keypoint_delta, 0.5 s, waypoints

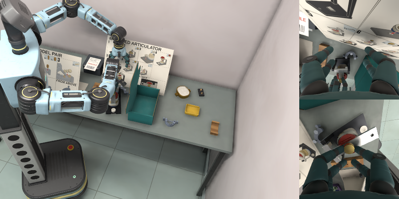R -128 1255 1089, -8 100 4, -40 0 -92, 20, tips 19 -18 130, 19 19 130, -19 12 129, -19 -13 129. L -89 1202 1268, 1 100 0, 100 -1 8, 72, tips 19 44 131, 19 -45 131, -19 -45 131, -19 44 131. Base. Camera 2193, 6 77 64, 100 -8 0

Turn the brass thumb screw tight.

R506500504524500479508499547t500512496i500481493m500486494r500513495 L500500500496500499505500500t500500500i500500500m500500500r500500500 B500500500
